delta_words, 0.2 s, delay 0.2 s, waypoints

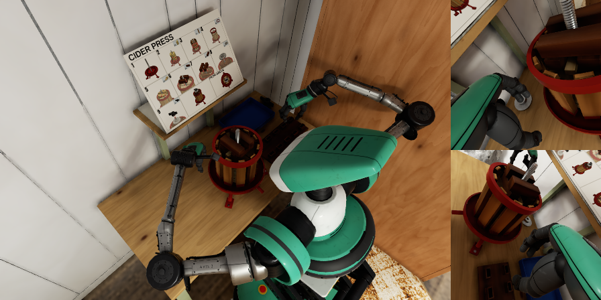R 269 871 825, -9 100 0, -98 -9 -15, 39, tips 15 19 125, 24 73 125, 6 74 126, -10 41 66, -22 39 60. L -105 914 630, 12 99 6, -2 7 -100, 59, tips 15 -10 124, 23 -84 126, 6 -84 125, -10 -41 66, -21 -39 59. Base. Camera 1168, -1 80 60, 100 1 0

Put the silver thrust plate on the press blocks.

R down 1 tipaway 0 open 1t500499500i500501501m500501500r500500499l500500500 L down 103 away 7 ccw 1 open 1t500500500i500500500m500500500r500500500l500500500 B500501500
